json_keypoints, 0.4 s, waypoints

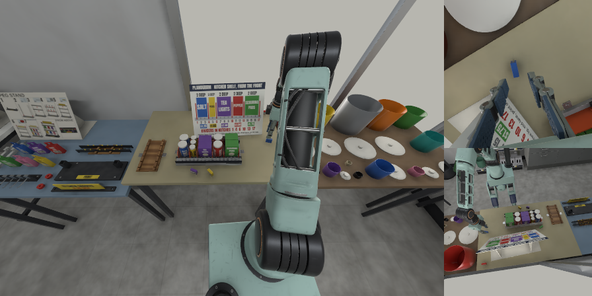R 565 -175 881, -1 0 -100, -96 30 1, 41. Base. Camera -4 129 1476, 62 -4 -78, -7 -100 0
{"arm": {"points": [566.8, -175.4, 1000.7, 594.6, -184.4, 880.3, 536.1, -166.3, 881.0]}, "base": [0.0, 0.0, 0.000]}

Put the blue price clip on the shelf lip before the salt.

{"arm": {"points": [568.8, -187.6, 985.4, 591.9, -197.4, 865.4, 544.3, -179.7, 865.5]}, "base": [0.3, 0.2, 0.000]}
